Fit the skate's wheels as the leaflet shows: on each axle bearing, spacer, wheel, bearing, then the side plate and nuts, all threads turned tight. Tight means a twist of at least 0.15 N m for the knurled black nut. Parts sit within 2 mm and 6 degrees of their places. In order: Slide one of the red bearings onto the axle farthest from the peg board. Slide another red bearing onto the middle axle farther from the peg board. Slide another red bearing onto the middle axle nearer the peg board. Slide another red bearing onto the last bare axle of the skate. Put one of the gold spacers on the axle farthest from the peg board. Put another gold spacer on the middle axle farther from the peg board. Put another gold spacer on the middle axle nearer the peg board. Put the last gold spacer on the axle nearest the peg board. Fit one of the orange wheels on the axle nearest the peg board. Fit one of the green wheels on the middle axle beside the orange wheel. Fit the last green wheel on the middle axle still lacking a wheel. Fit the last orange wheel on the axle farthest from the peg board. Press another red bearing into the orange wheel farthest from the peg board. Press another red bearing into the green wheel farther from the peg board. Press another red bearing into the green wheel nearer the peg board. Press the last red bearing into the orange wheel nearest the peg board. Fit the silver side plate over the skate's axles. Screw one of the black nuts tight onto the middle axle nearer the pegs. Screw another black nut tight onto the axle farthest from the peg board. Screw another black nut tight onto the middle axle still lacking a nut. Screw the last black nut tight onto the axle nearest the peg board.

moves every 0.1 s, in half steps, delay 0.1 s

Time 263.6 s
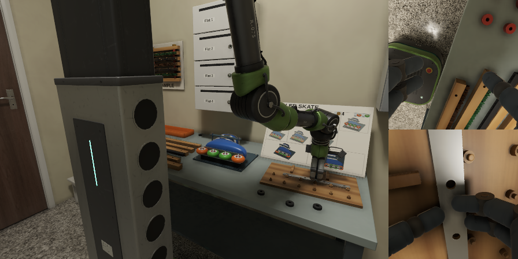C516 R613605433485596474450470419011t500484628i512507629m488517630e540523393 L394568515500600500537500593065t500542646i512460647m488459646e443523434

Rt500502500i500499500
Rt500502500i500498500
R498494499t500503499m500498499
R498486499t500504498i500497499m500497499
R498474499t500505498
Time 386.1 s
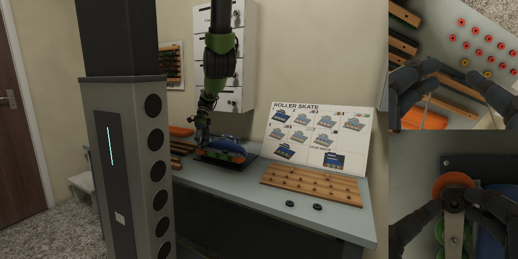C516 R507587496499600501539500592025t500478646i512521646m488520646e520494433 L394539544500600500402500520028t500523646i512478646m488478646e436495459

R501498498500348500500
R501498498500348500500
R501500498500348500500
R500500497501348498500
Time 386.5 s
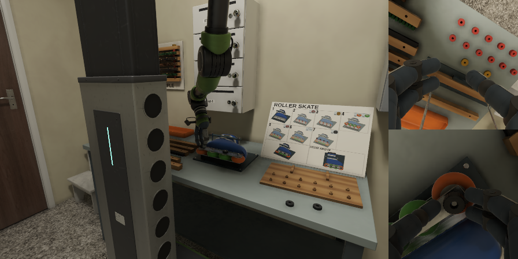C516 R507587496499600500452499588026t500478646i512521647m488520646e516493436 L394539544500600500402500520028t500523646i512478646m488478646e436495459

R500500497501348498500
R501498498501348498500
R501498498501348498500
R501498498501346498500
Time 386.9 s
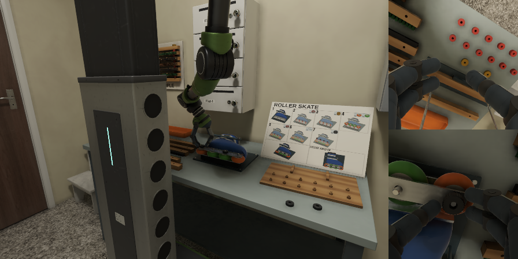C516 R507587496499600500402499518026t500478646i512521647m488520646e516495427 L394539544500600500402500520028t500523646i512478646m488478646e436495459

R500498497502346501500
R500500497502348501500
R500500497502352501500
R500500497504368501500
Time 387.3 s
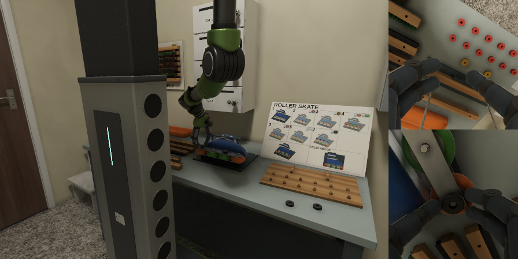C516 R507587496499600498425498434026t500478646i512521647m488520646e521496413 L394539544500600500402500520028t500523646i512478646m488478646e436495459

R500502497504384501500
R500502500503400503500
R502502501502430501500
R502500501503462500500t500501500
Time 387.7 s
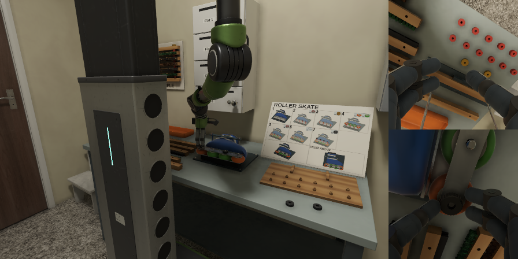C516 R507587496500600499488499401026t500477646i512521647m488520646e523496403 L394539544500600500402500520028t500523646i512478646m488478646e436495459

R500500500503486500500
R500500497
hold
hold
